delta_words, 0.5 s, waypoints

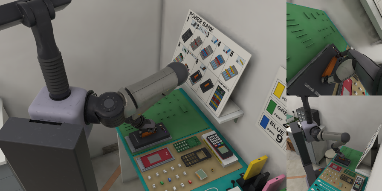R 22 1005 836, 1 100 0, 92 -1 40, 48, tips 12 0 104, 13 83 105, 6 38 53, -8 36 47. Base. Camera 1052, 0 67 74, 100 0 0

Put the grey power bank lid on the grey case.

R up 22 tipaway 0 open 4t500496500i500504499m500500500r500499500 B500500500
